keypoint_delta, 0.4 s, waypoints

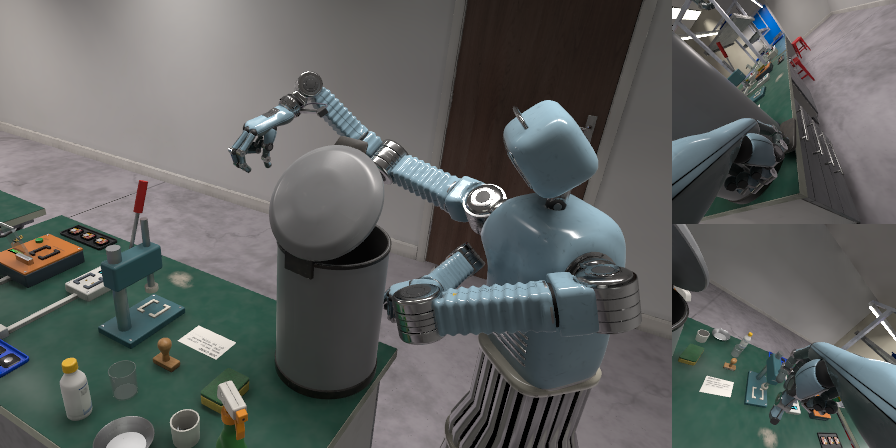R -177 433 1231, 1 100 0, -81 1 -58, 45, tips 16 58 128, 26 119 127, 7 120 127, -9 63 72, -20 61 63. L 209 772 1048, 13 99 -7, 98 -14 -16, 0, tips 34 -119 86, 31 -161 130, 6 -63 69, -9 -58 63, -21 -58 57. Camera 840, 3 43 90, 100 -6 0

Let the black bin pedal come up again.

R500500500t500500500i500501500m500500500r500500500l501500500 L500480507501499497502500499i500495497m500501500r500500501l500500500
